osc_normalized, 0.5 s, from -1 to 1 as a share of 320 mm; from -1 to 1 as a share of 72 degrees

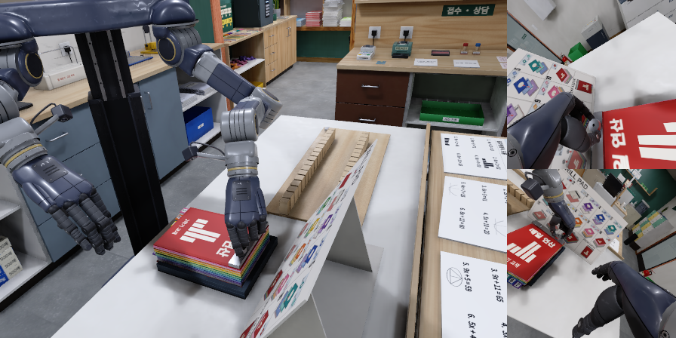R 605 -78 201, 1 0 -100, 73 69 0, 96, tips 15 -12 123, 21 106 124, 4 106 125, -13 107 122, -28 104 102. L 628 180 90, 0 1 -100, -93 36 0, 9, tips 16 -31 124, 15 -65 125, 7 -45 63, -10 -42 57, -22 -41 51. Base. Camera 1156 34 562, -83 29 -48, 36 93 -6

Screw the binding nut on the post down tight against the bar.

[0.000, 0.000, 0.000, 0.000, 0.000, 0.000, -1.00, 0.000, 0.000, 0.000, 0.000, 0.000, 0.000, 0.000, 0.000, 0.000, 0.000, 0.000, 0.000, 0.000, 0.000, 0.000, -0.001, -0.002, -0.001, -0.003, 0.003, -0.680, 1.00, 0.000, 0.000, 0.000, 0.000, 0.000, 0.000, 0.000, 0.000, 0.000, -0.001, -0.004, -0.003, 0.000, 0.000, 0.000, 0.000, 0.000, 0.000]
